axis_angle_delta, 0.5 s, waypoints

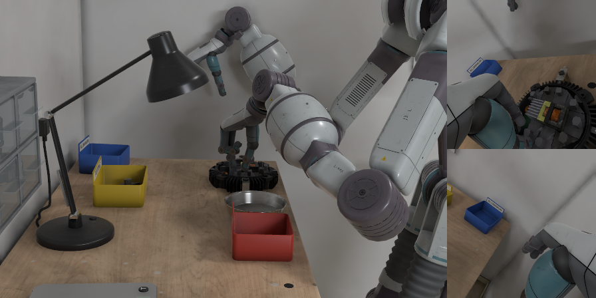R 644 -321 207, 0 0 -100, 99 10 0, 119, tips 21 -14 152, 30 130 154, 6 130 155. L 493 17 77, 0 0 -100, -84 55 0, 9, tips 21 -37 154, 23 -78 155, 9 -54 93. Base. Camera 396 1662 567, 8 -96 -27, -100 -9 3

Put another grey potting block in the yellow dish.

right position: 0.0 0.0 0.0
left position: 0.0 0.0 -1.6; gripper: 0.8; thumb: 0.0 0.0 0.0; index: 0.0 0.0 0.0; middle: 0.0 0.0 0.0
